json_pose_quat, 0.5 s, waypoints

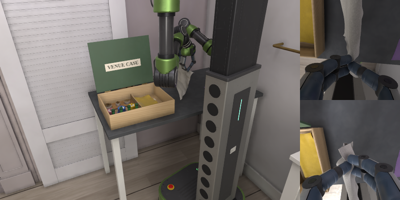R 397 -112 244, 0 0 -100, -21 -98 0, 0, tips 0 -6 142, 12 4 145, -12 7 144. L 241 -76 242, 0 -1 -100, -22 -98 1, 0, tips 0 5 142, 12 -5 144, -12 -7 145. Base. Camera -668 861 715, 72 -51 -46, -60 -80 -4
{"right": {"position": [0.397, -0.112, 0.244], "rotation": [0.001, -0.994, 0.108, -0.002], "gripper": 0.000, "thumb": [0.000, -0.006, 0.142], "index": [0.012, 0.004, 0.145], "middle": [-0.012, 0.007, 0.144]}, "left": {"position": [0.241, -0.076, 0.242], "rotation": [0.004, 0.994, -0.110, 0.001], "gripper": 0.000, "thumb": [0.000, 0.005, 0.142], "index": [0.012, -0.005, 0.144], "middle": [-0.012, -0.007, 0.145]}, "base": [0.000, 0.000, 0.000]}

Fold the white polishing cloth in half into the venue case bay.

{"right": {"position": [0.398, -0.112, 0.253], "thumb": [0.000, 0.017, 0.128], "index": [0.012, -0.015, 0.134], "middle": [-0.012, -0.012, 0.135]}, "left": {"position": [0.240, -0.077, 0.252], "thumb": [0.000, -0.017, 0.128], "index": [0.012, 0.013, 0.134], "middle": [-0.012, 0.012, 0.134]}}
